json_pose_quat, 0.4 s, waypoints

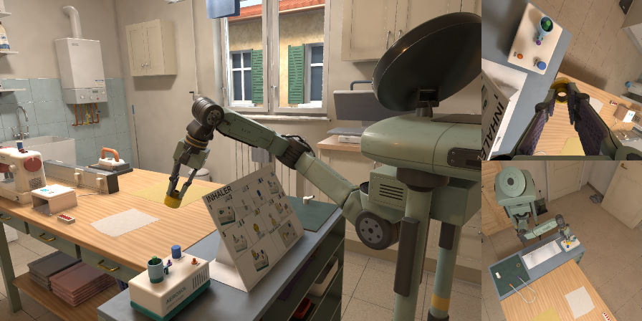R 663 375 1085, 34 26 -90, 68 59 43, 20. Base. Camera -123 807 1382, 73 -64 -24, -66 -75 -3
{"arm": {"position": [0.663, 0.375, 1.085], "rotation": [0.105, 0.406, 0.887, 0.194], "gripper": 0.020}, "base": [0.000, 0.000, 0.000]}

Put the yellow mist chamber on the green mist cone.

{"arm": {"position": [0.619, 0.452, 1.053], "rotation": [0.074, 0.132, 0.984, 0.091], "gripper": 0.000}}
